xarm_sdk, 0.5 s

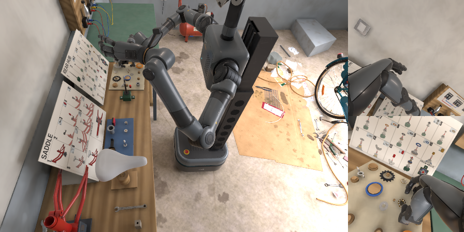R 596 -263 837, -4 20 -98, 100 -4 -5, 16, tips 18 24 107, 26 69 108, 6 44 74, -13 40 66. L 548 169 1320, 39 -91 -16, -92 -38 -8, 96, tips 17 13 122, 29 -106 123, 6 -107 125, -18 -107 121. Base. Camera 404 876 1754, -9 -60 -79, -100 6 7
right.set_servo_cartesian([596.0, -263.2, 836.6, -177.1, -11.7, 87.1])
right.set_gripper_position(142)
right.move_thumb(17.8, 23.8, 107.2)
right.move_index(26.0, 68.9, 108.1)
right.move_middle(5.6, 43.8, 73.9)
right.move_ring(-13.1, 40.2, 65.9)
left.set_servo_cartesian([548.4, 168.6, 1320.5, -152.5, -79.8, -94.7])
left.set_gripper_position(850)
left.move_thumb(16.8, 12.6, 122.0)
left.move_index(29.1, -106.0, 123.5)
left.move_middle(5.6, -106.9, 124.6)
left.move_ring(-18.0, -107.0, 121.0)
base.move(0.0, 0.0, 0.0)

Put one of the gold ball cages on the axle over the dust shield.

right.set_servo_cartesian([596.9, -268.3, 833.4, -177.2, -11.1, 87.8])
right.set_gripper_position(173)
right.move_thumb(17.3, 21.4, 108.0)
right.move_index(26.0, 71.4, 109.5)
right.move_middle(5.6, 43.9, 74.7)
right.move_ring(-13.1, 40.3, 66.7)
left.set_servo_cartesian([548.5, 168.9, 1320.5, -152.5, -79.8, -94.8])
